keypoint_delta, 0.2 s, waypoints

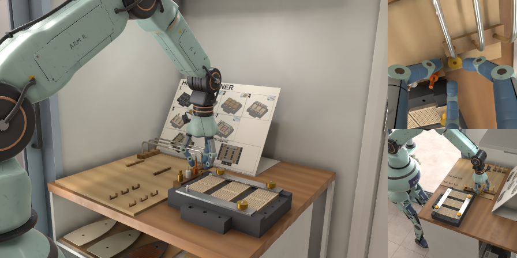R 28 351 1026, -1 100 6, 99 1 11, 34, tips 0 -25 146, 22 12 147, -22 13 146. Base. Camera 405, 0 24 97, 100 -2 0

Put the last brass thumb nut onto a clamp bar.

R501510501500499502492501501t500501500i499499500m500500500 B500500500
